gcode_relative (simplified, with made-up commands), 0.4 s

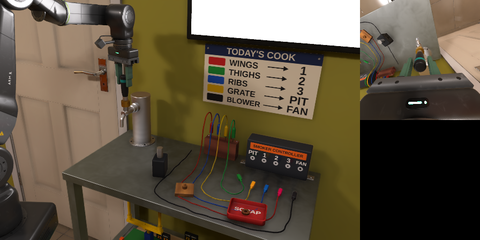R 493 -283 279, 0 0 -100, 63 78 1, 39. Camera -612 -515 596, 92 3 -38, 4 -100 1

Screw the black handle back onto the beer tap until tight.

G91 G1 X0.2 Y0.4 Z0.3 A0.0 B0.1 C0.3 S0.0
